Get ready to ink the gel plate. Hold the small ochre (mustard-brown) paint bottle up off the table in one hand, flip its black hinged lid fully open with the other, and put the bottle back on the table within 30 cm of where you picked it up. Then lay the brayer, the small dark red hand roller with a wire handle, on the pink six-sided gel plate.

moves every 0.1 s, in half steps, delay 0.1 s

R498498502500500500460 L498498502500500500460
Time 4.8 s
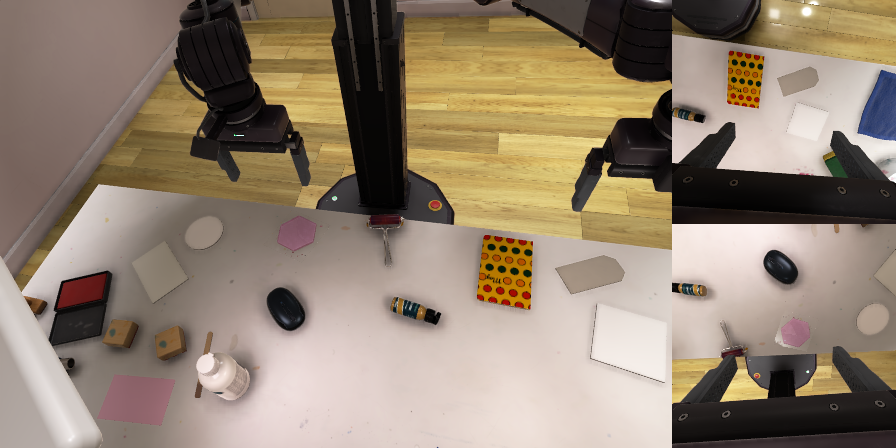C554 R453615354500600500402500520110e434576441 L574616326500600500598500479110e547575411

R501494492492494501460 L488498499494506496460
R502488476478484502460 L474498496483516491460
R505482464468476503500 L462496493473526488500
R508476454459470505464 L457492490467532485460
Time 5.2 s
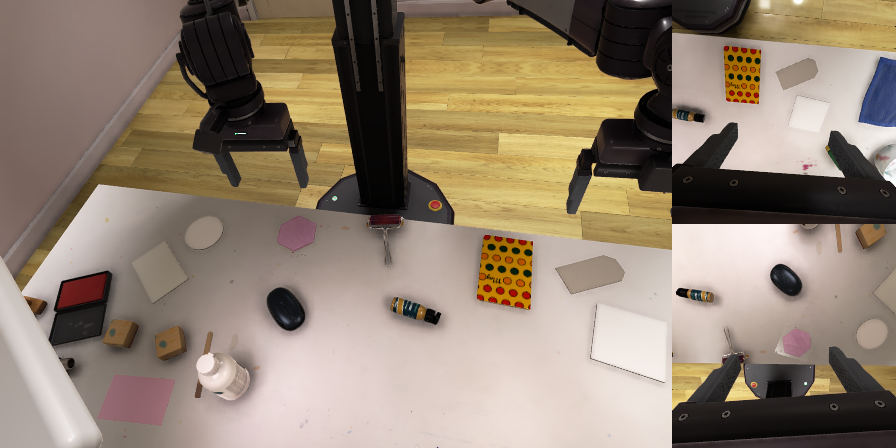C554 R453614350499599490401500513094e432577442 L570617324504600492596494472097e546576415

R510472451457466507500 L457492488463536483460
R512470449457464507500 L459492487461540485500
R516470449455462506500 L459492485461542487500
R520470453455462508500 L459492487463542489500
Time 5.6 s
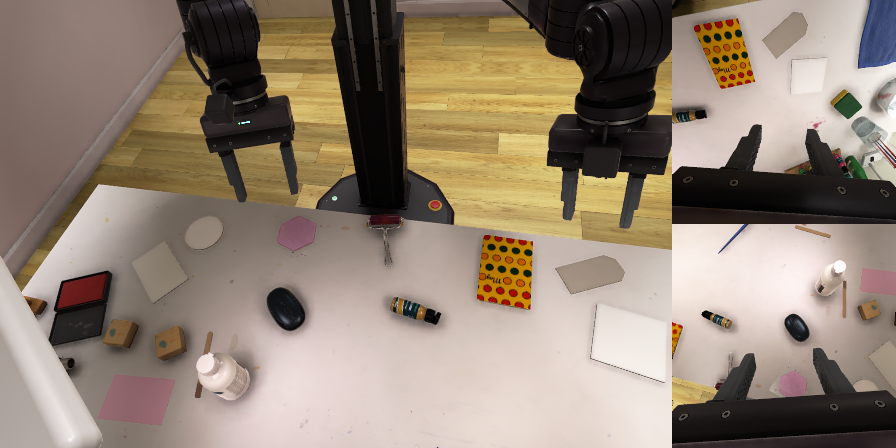C554 R456608338501591459401495487066e423576443 L561615321509592463582472451050e544577429

R520468457457462509500 L459490489465542491500
R521468460459462507500 L459490489466544493500
R523468462459460509500 L457490490468548495500
R525466466459460509500 L456490492470550498500
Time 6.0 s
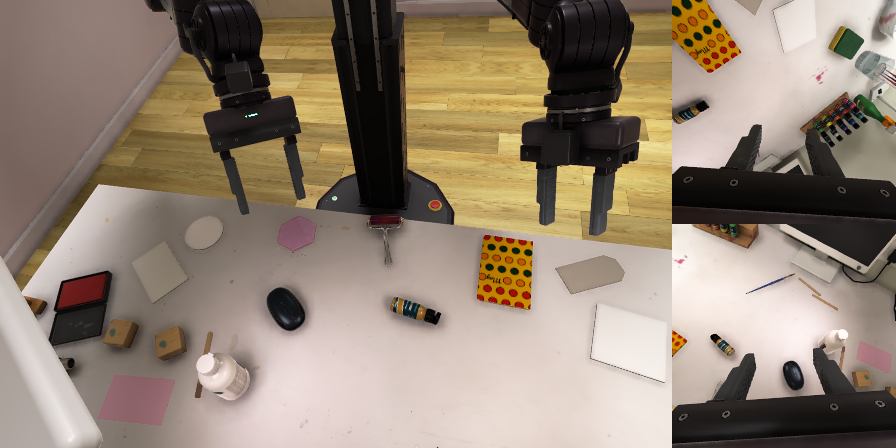C554 R461601329512574434409481462066e408573441 L552613318498579439561452436050e540577440

R527464470459460509500 L456492494474550498500
R528464474459458509500 L456492496480552498500
R530466478459458509500 L454492498486554497500
R530466482461458509500 L452494500490556497500
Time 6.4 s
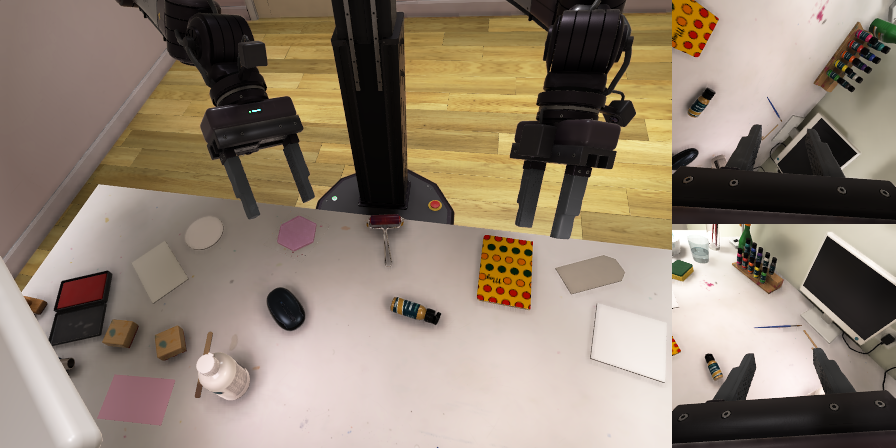C554 R467594322530553421426460445066e398569439 L542611317473568431533439428050e539577439

R527464486461458509500 L450498500498556498500
R527462490461458507500 L448498502506556496500
R527464494461458507500 L448498504515554493500e582484410
R526462498461456505500 L447500506523552490500e598468400
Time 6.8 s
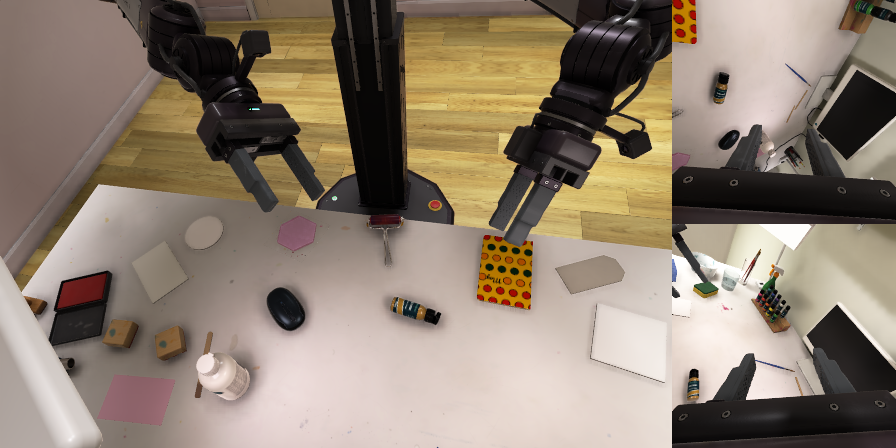C554 R473586318553532421448439440066e392565436 L531611317449568448499439421050e550577427

R522464502466458503500 L453504508529542486500e585456393
R516468505472464504500 L459502509531530484500e561448395
R513472507474468504500 L459502507531524484500e557434394
R511472509474470502500 L461502507531518484500e551422394
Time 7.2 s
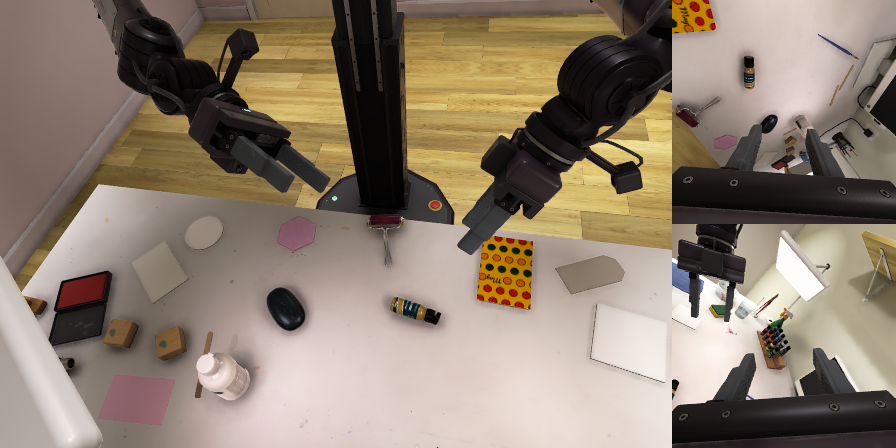C554 R478579318573516434468423445066e388560430 L520612318445581480470458414050e567568406

R509472511474470500500 L463504509533510485500e531418394
R507472511476470498500 L461504507533506485500e504416396
R505470512476468498500 L455508504534502483500e472416395
R503470514476470498500 L454508504534498483500e448420401
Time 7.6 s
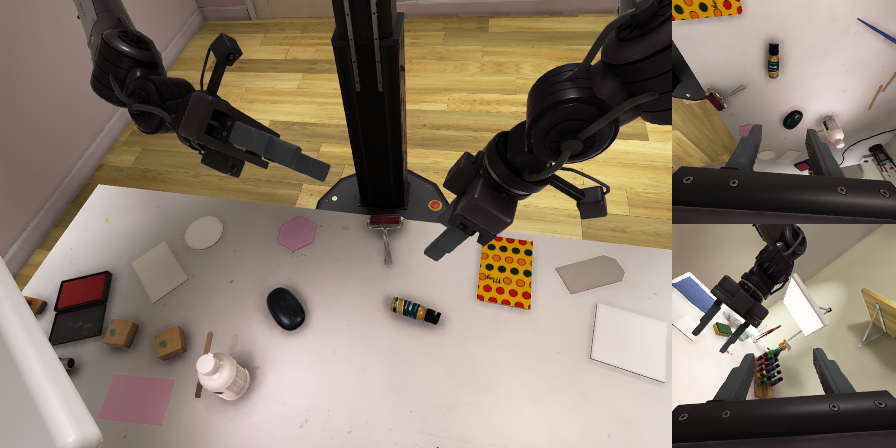C554 R480573320587505451479413455066e386556424 L512613318455589505460485410050e575551384

R499480510484480497500 L468504503521498488500e453448436
L490498503506500495500e476480474
L499498508
hold
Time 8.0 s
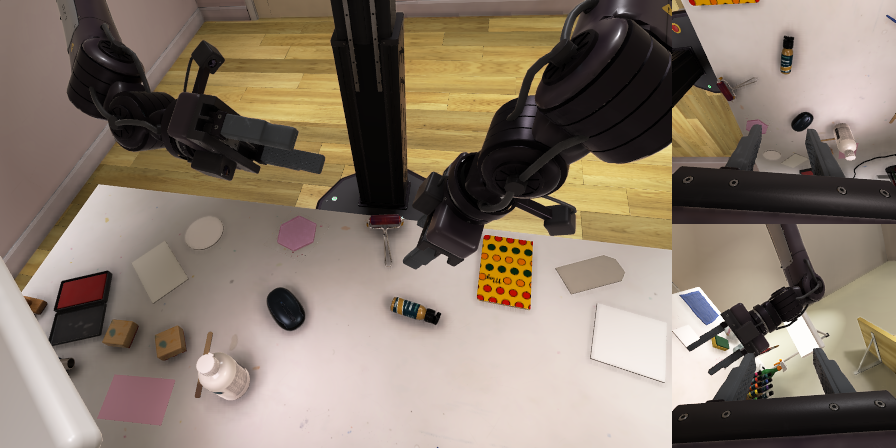C554 R480571321592500461483409461066e386553419 L506615318461591517461500408050e568540371

R502498504
hold
L496500502
L496498504
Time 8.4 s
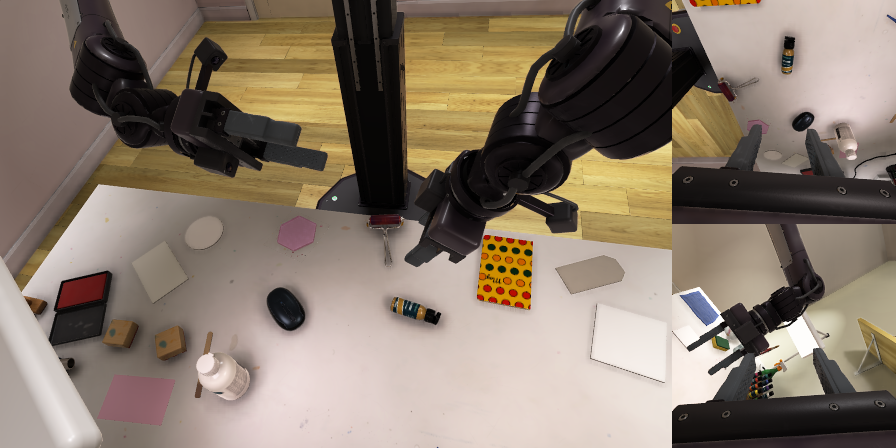C554 R480570321592500461483409461066e386553419 L507615319461591517460500408050e568540371

hold
hold
L500498504
hold
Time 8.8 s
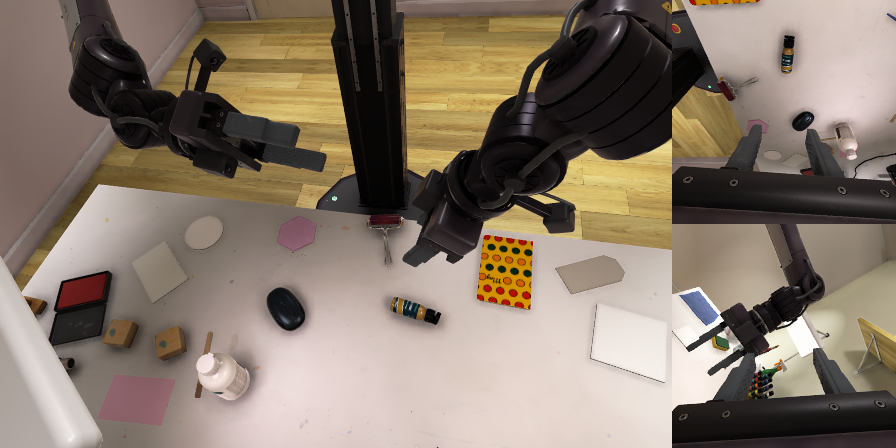C554 R480570321592500461483409461066e386553419 L506614319461591517460500408050e568541371

R500500502 L500500502
R498508502e502508494 L500508504e493506493
R500518504e502520494 L500518504e493518493
R500530504e502532494 L500528504e493530493
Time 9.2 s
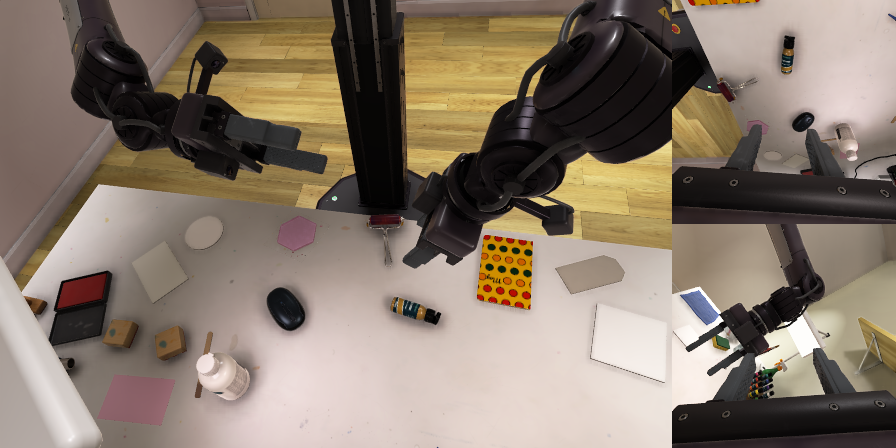C554 R480572321592500461483409461066e386554419 L506616319461591517460500408050e568541371

R500538502e502538494 L500538502500500500500e490538495
R498548502e504542494 L500548502e488542495
R498548502e506542495 L498550504e488542495
R500544504e504540494 L500542504e492538495
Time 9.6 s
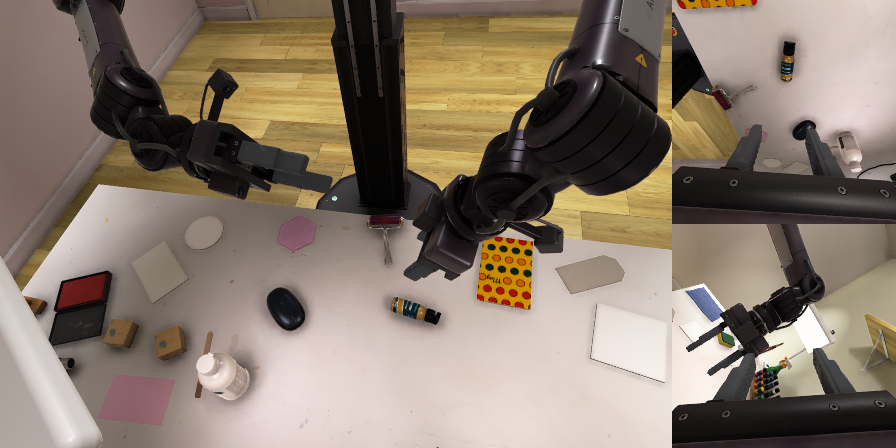C554 R480582321592500461483410461066e386562419 L506626319461591517460500408050e567549371

R500538504e504540494 L500538504e492538495
R500534504e502538494 L500534502e492538495
R500536504e502538494 L500536504e492538495
R500536502e502538494 L500534502e494536496
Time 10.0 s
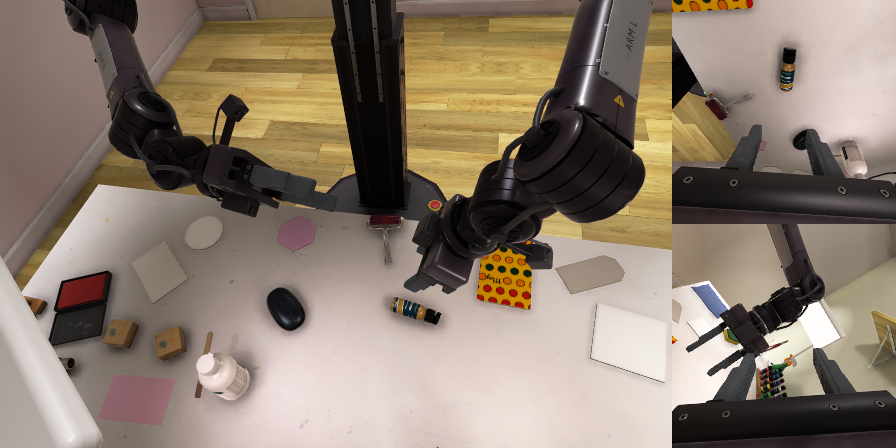C554 R480591321592500461483409461066e386571419 L506635319461591517460500408050e567558371

R500538502e504540494 L500538502e492538495
R500536502e502540494 L500536502e492538495
R500540502e502540494 L500540504e492540495
R500540504e504540494 L500540504e492540495
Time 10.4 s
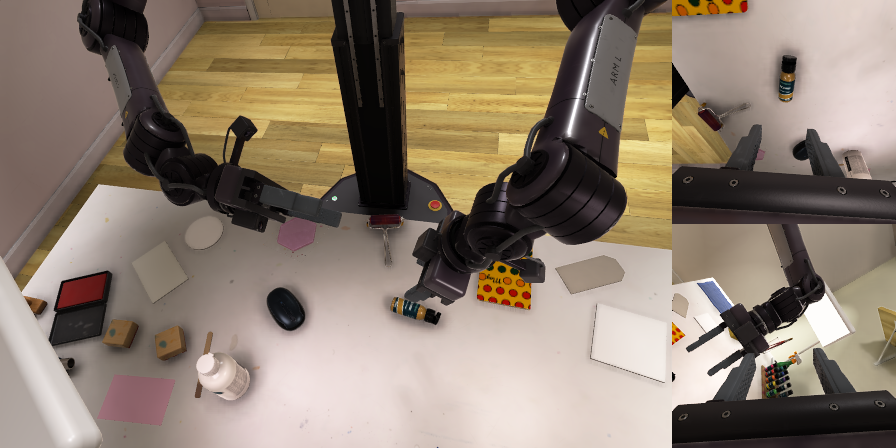C554 R480599321592500461483409461066e386579419 L506644319461591517460500408050e567567371

R500536504e502540496 L500536504e492538495
R500536502e502540494 L500536502e494538496
R498540502e502542494 L500540502e492540495
R498542502e504542494 L500542504e492540495
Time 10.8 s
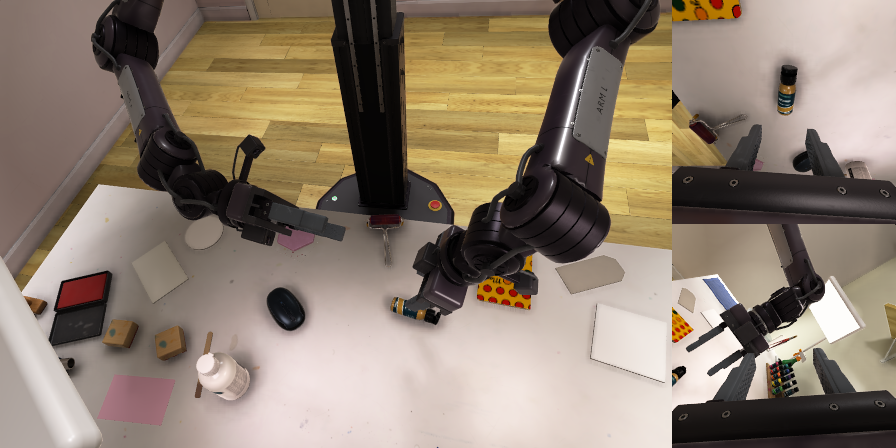C554 R480608321592500461483409461066e386588419 L506653319461591517460500408050e567576371

R500540502e504540494 L500538504e492538495
R500534504e502538494 L500534502e494538496
R500526504e500538496 L500528502e496536496
R500516502e500528496 L500516502e496526496
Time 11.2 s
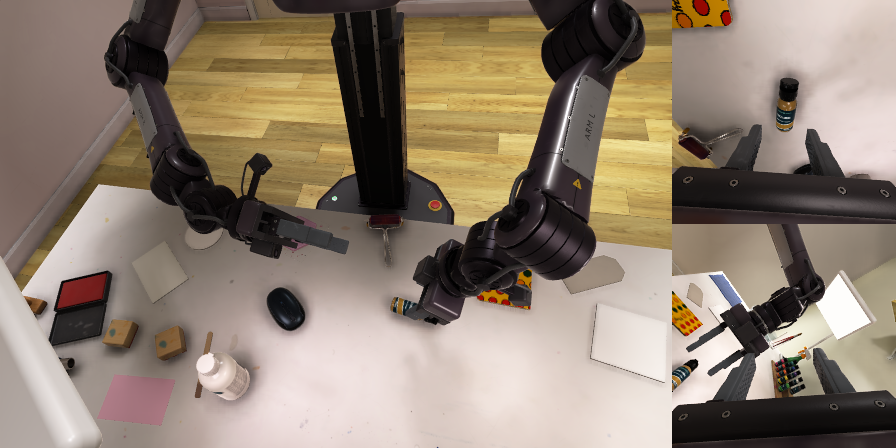C554 R480617321592500461483409461066e386597419 L506661319461591517460500408050e567585371

Re502512494 L500504504
hold
R500500504 L500500504
hold
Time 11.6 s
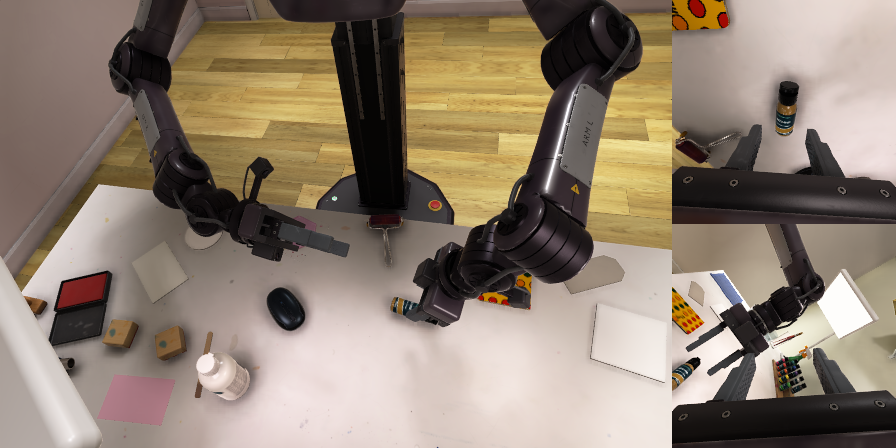C554 R480618321592500461483409461066e386601419 L506662319461591517460500408050e568589371

hold
L496516504
L492530503e485496491
L488536505e485492489
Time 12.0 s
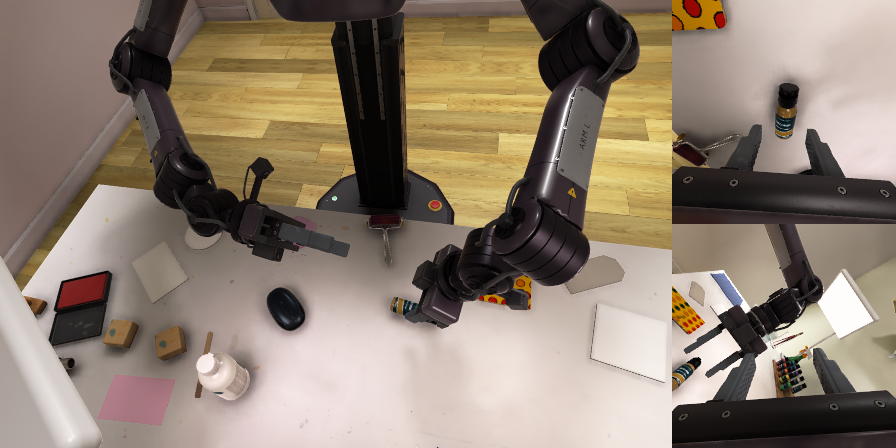C554 R480619321592500461483409461066e386601419 L506665319461591517460500408050e567589371

L488534505e485494489
L489530507
L491524507
L491516507
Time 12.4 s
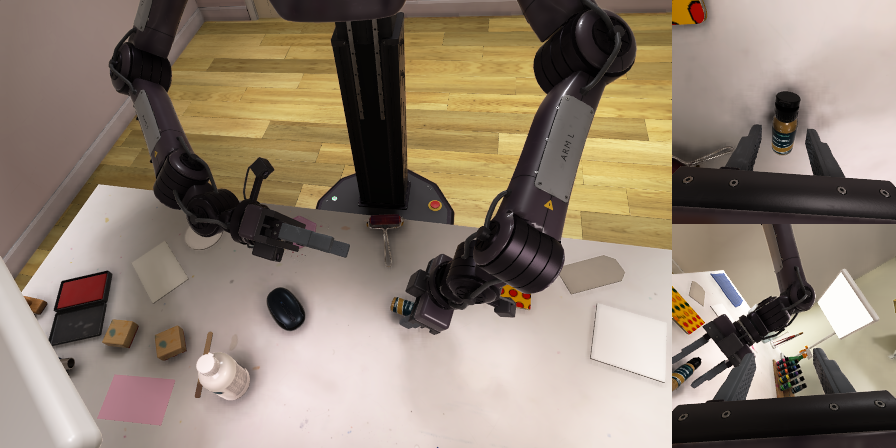C554 R480619321592500461483410461066e386601419 L503672319461591517460500408050e565588369

L494512505
hold
hold
hold
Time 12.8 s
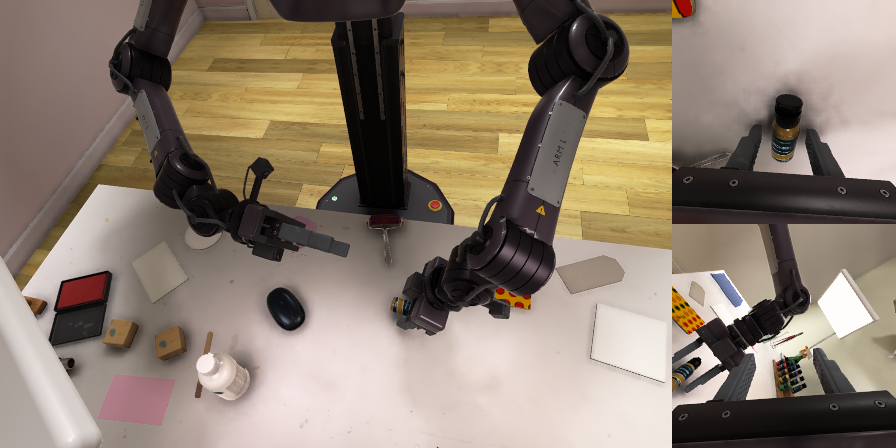C554 R480619321592500461483409461066e386601419 L502675320461591517460500408050e564589370

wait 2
L502496504
hold
L502498502
hold
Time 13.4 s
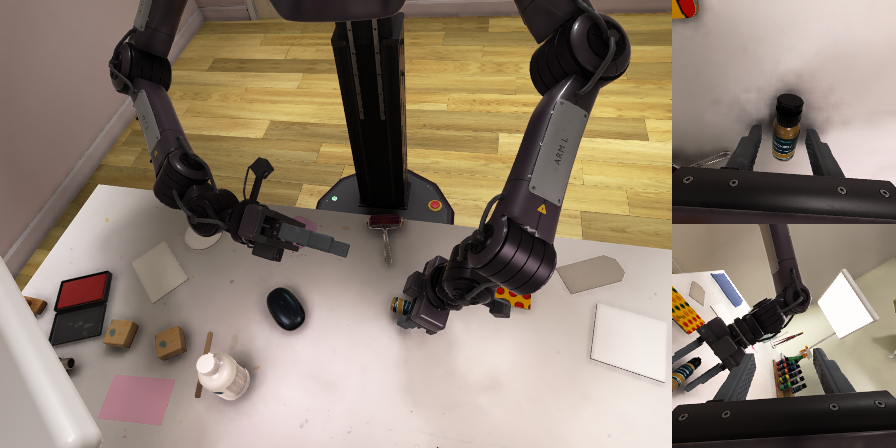C554 R480619321592500461483409461066e386601419 L502675320461591517460500408050e564589370

hold
L500498504500500500471
hold
hold
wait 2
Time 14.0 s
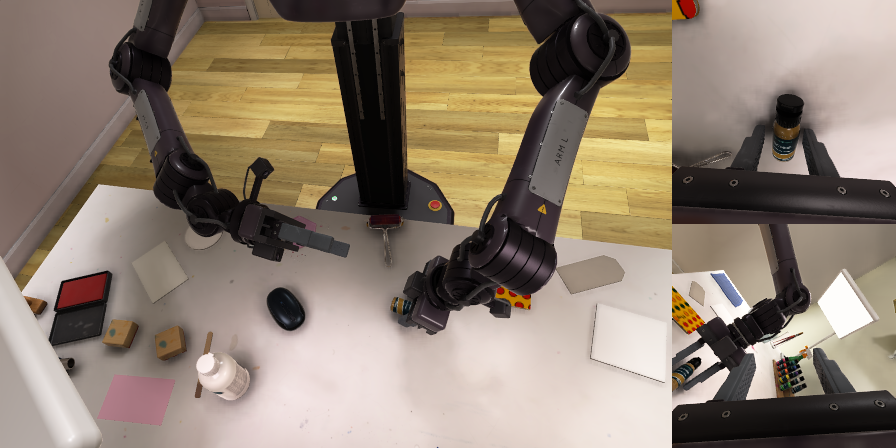C554 R480619321592500461483409461066e386601419 L502675320461591517460500408036e564589370

hold
hold
hold
L500478502500500500490
L502456500498502498500
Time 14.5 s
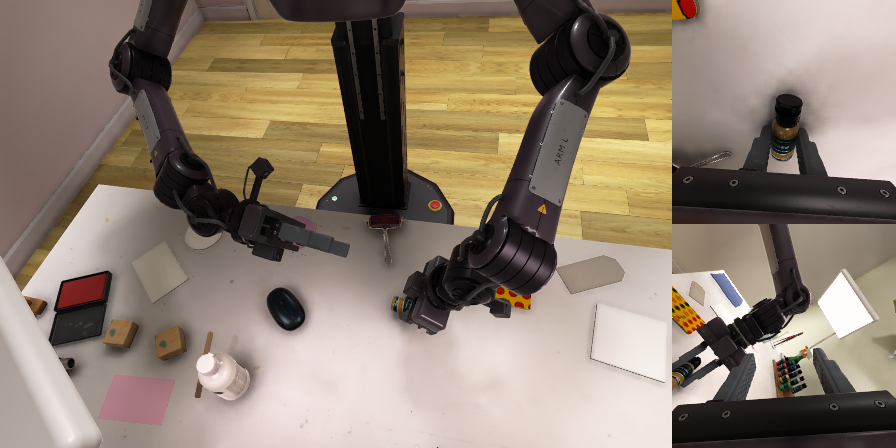C554 R480619321592500461483410461066e386601419 L502674320461591517460500408027e564589370

L504444498495514490500e502464480
L506444500490526479500e491446467
R498498502 L510448495484536473500e485434463
L513456493480540470500e479430462
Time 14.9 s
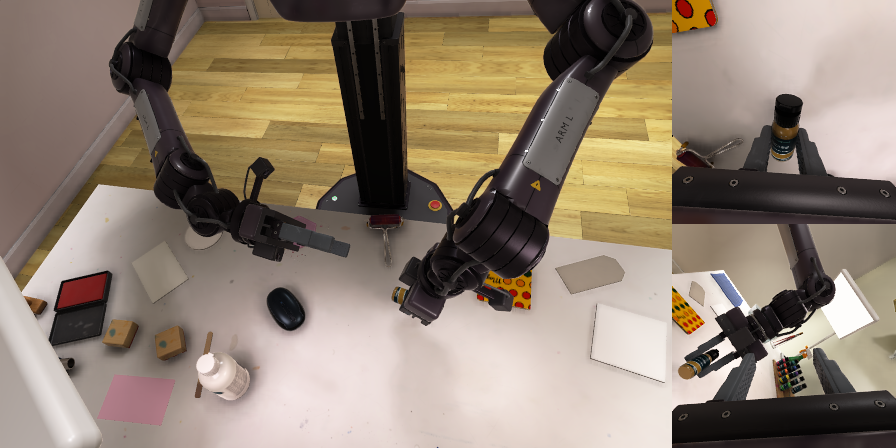C554 R480619321592500461483409461066e386601419 L504663319473595516448500414027e566582366

L513462493476542470500e481430468
L511466491472544472500e484428475
L511468491470542473500e486428479
L511470489470542475500e491442487
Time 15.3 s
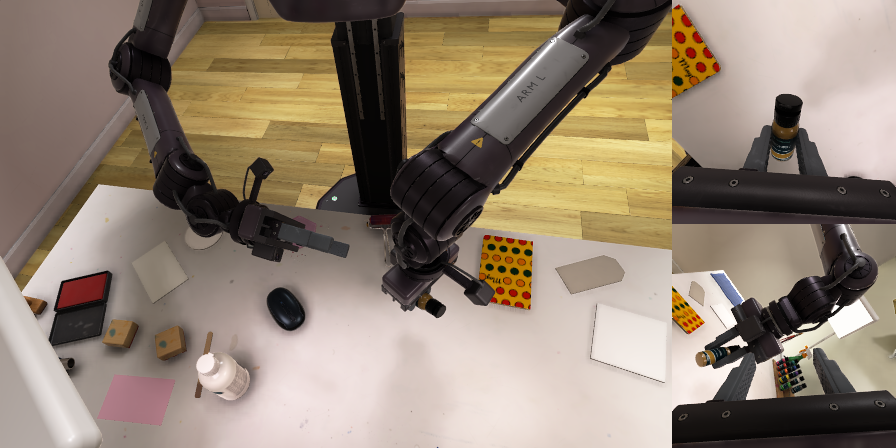C554 R480619321592500461483409461066e386601419 L506655317498600502423499436027e564567360

L511474489470542479500e496464494
L507474487467542481500
L507474487463542485500
L505474486463542489500
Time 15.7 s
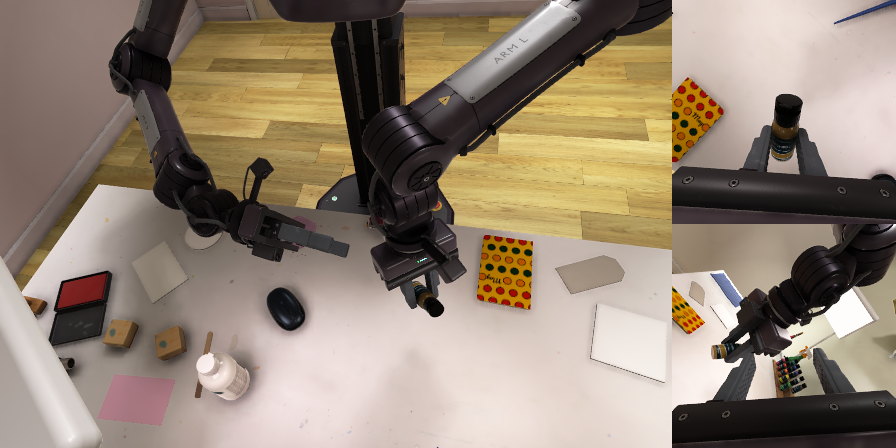C554 R480619321592500461483410461066e386601419 L508649313510596476407500464027e564557358

L503476486463542491500
L501476486462542493500
L499476486462542497500
R504498500 L497476486462544501500
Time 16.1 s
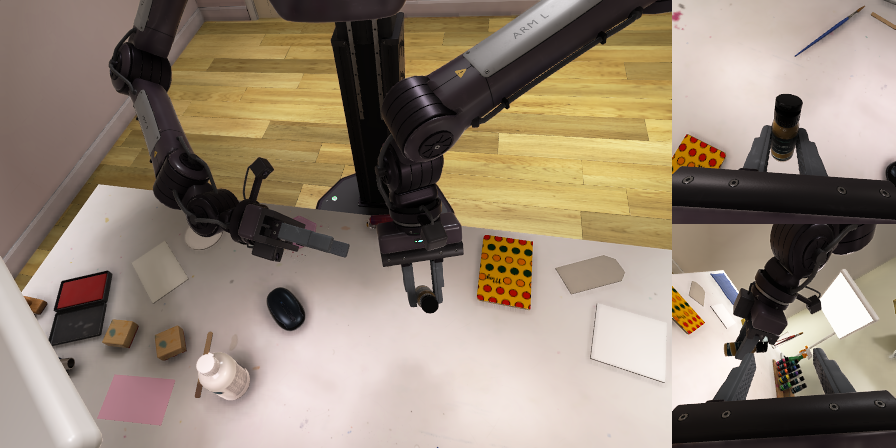C554 R480619321592500461483410461066e386601419 L509644310503585447400500495027e572554361

R519494493 L497476490463544505500
R537490487500498502500 L495476492463542507500e576510554
R546486482500496502500 L495476490465540511500e566516556
R548486480500496500500 L497478490467538513500e554518551
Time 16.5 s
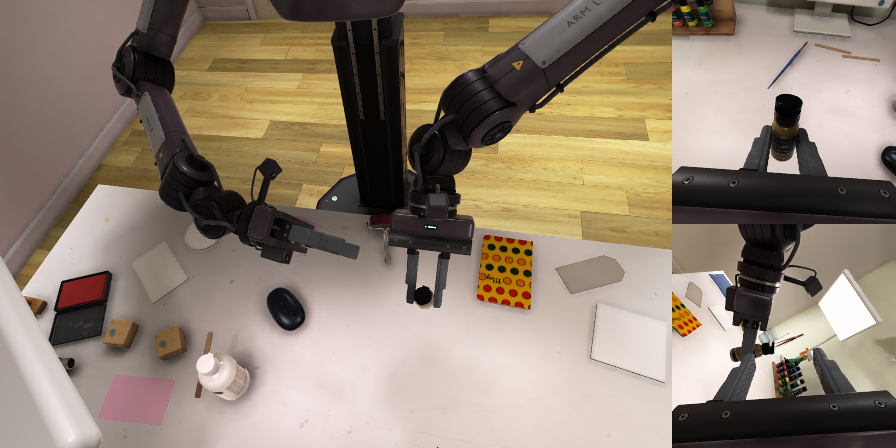C554 R486617319593500462484409461066e388601416 L508640308481568429404501527027e588554371

R546488480 L497476492469536514500e541524543
R544488481500496500500 L496478494471532514500e529530536
R541488485 L496480496477526512500e518518524
R537490487500498500500 L498484498483520509500e509510513
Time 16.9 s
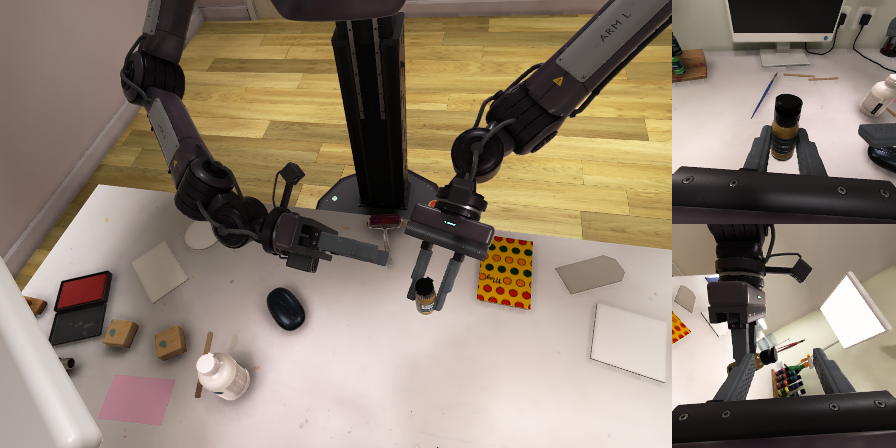C554 R496615314594500465485409460066e396600408 L507635305456548424413500550027e598558381

R531496490 L496488498490512505500
R525496490500498500500
R514498497
hold
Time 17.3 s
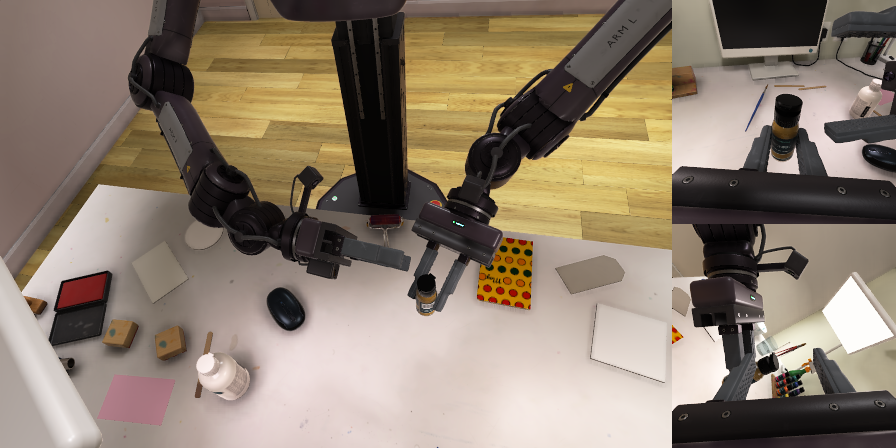C554 R503614311594500466486410460066e401599404 L507634305449542425417500556027e599559383

R498498504
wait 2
L500498502
hold
R498496504
hold
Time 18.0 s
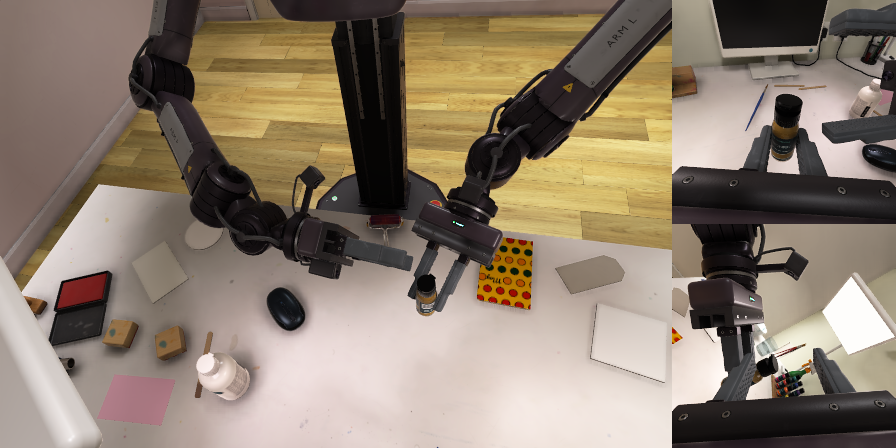C554 R503614311594500466486410460066e402599403 L507634305449542425417500556027e599559383

hold
R498498504
hold
R500498504500506500500
R506498504500518500500
R509498507500526500500
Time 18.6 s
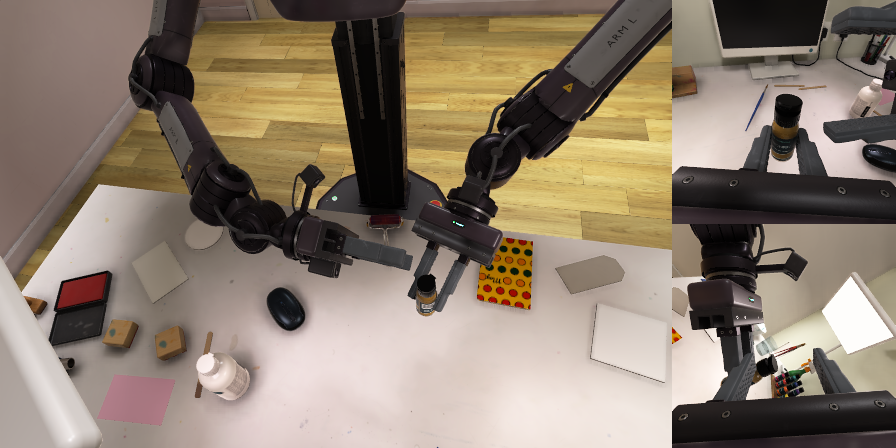C554 R503614311594500465485410460066e402600404 L507634305449542425417500556027e599559383

R514496503500530500500
R514496497500530500500
R517498491500528500500
R519500488500524500500
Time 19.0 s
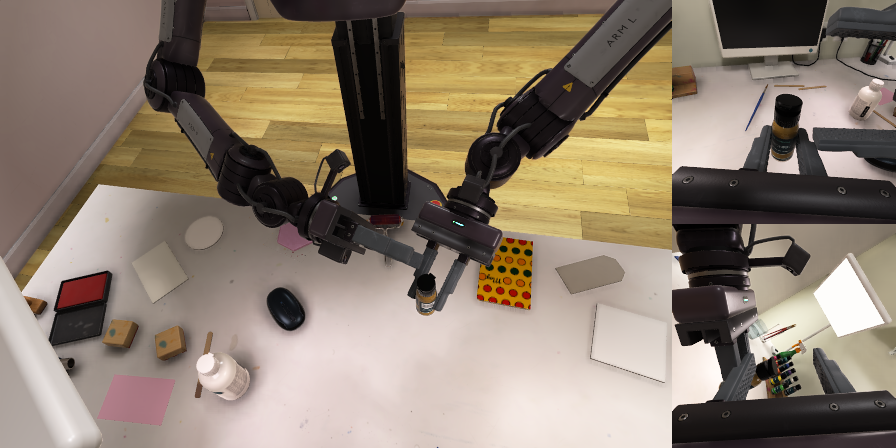C554 R506614311584501446478410464066e403607411 L507633305449542425417500556027e599559383

R521500484500514500500
R517496483498508500500
R509494487
R500494494
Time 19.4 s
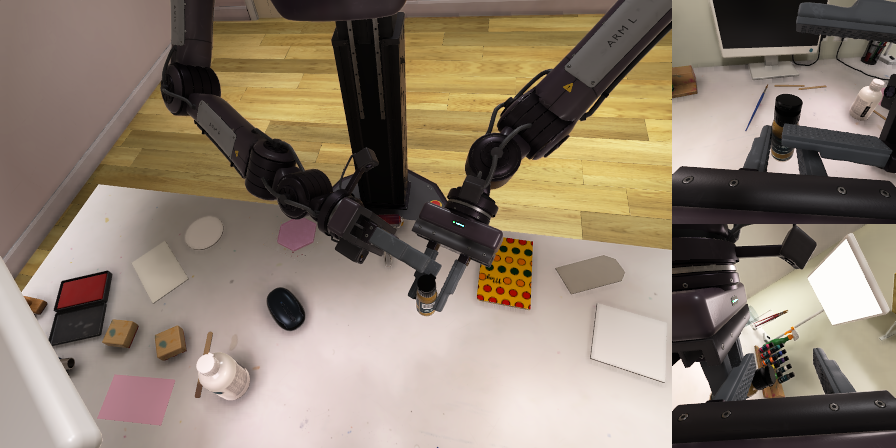C554 R511614307577501436473409467066e409610412 L507634305449542425417500556027e599559383

R498490500
R498488502
R498486502
R496486502
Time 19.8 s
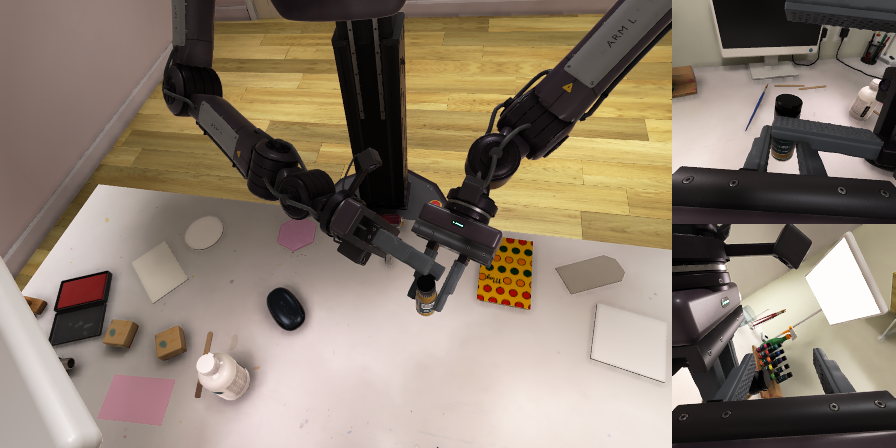C554 R511612306577501436473409467066e410609411 L507634305449542425417500556027e599559383

R496488502
R496490500
R496488500
R494488498
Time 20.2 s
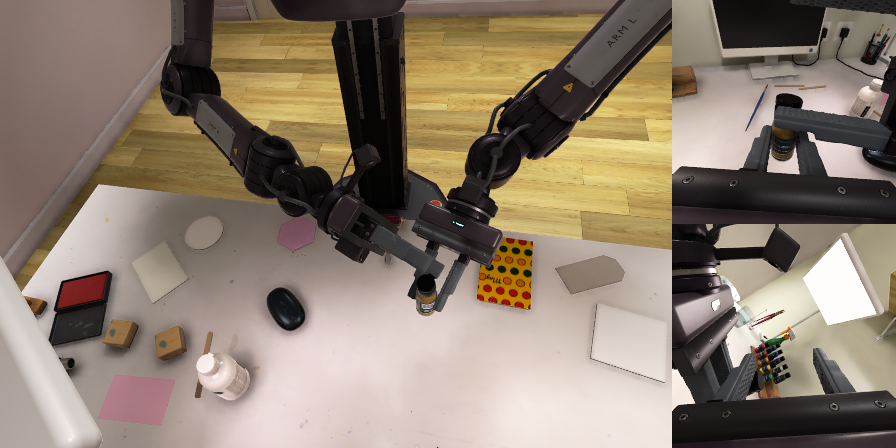C554 R510610306576501436473409467066e409609410 L507634305449542425417500556027e599559383

R491488493
R487492489
R483496485
R481500482
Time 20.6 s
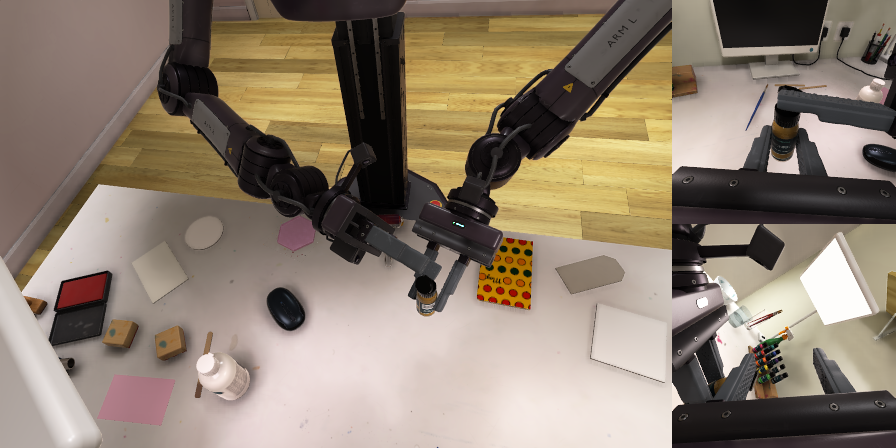C554 R509608304577500436473409467065e409608409 L507634305450543425417500556027e599559383

R480504480
R483504483
R485502487
R489502491
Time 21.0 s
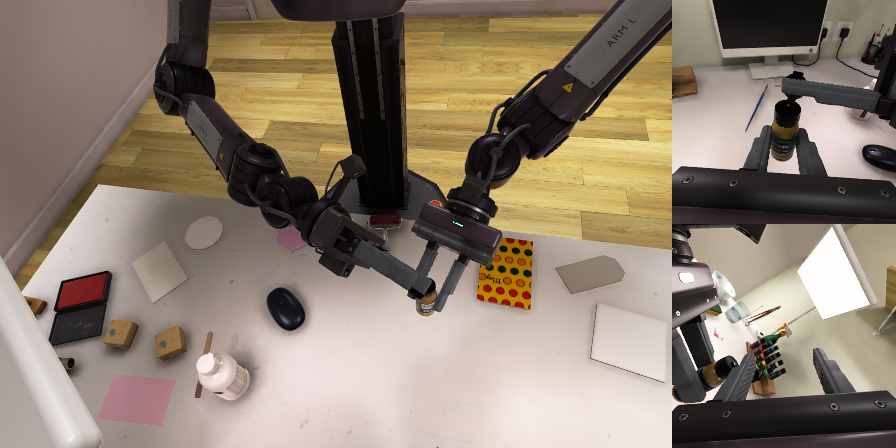C554 R505609300577501436473409467066e408606407 L507634305449542425417500556027e599559383

R490504495
R492502497
hold
R494498502
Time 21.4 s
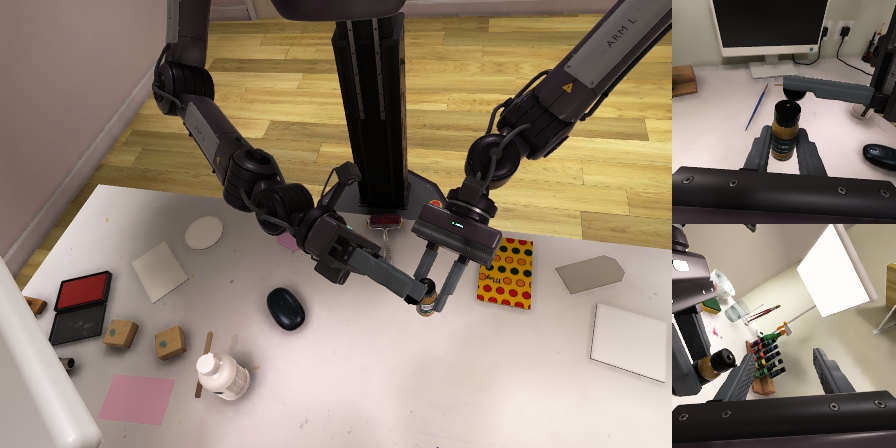C554 R504609298577500436473410467066e408606407 L507634305450543425417500556027e599559383

R493492509
R489486517
R482484527
R480488526
